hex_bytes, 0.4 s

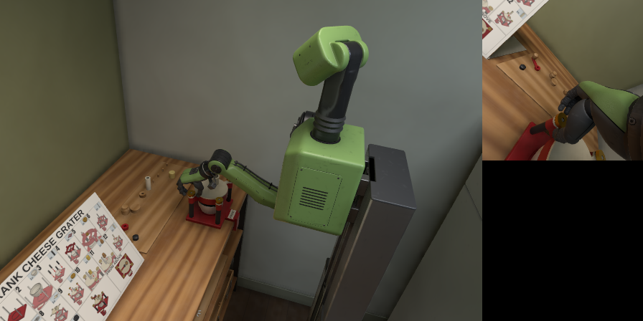R -117 851 1021, 2 97 23, -97 -3 22, 37, tips 15 21 124, 24 73 125, 6 73 125, -10 40 66. Base. Camera 1849, 5 56 83, 100 -9 0

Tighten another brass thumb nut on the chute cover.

8017FE7FA7ED7B978EA2E8008298098007E38008007DD7F9800800800800800800
